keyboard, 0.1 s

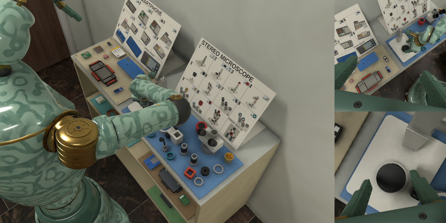R -82 1069 863, 8 93 36, 99 -2 -17, 67. L -304 642 966, 61 79 3, -13 14 -98, 110. Base. Camera 1139, 0 80 61, 100 0 0

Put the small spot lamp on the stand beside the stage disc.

R> d3 r4 s8 i3 q2
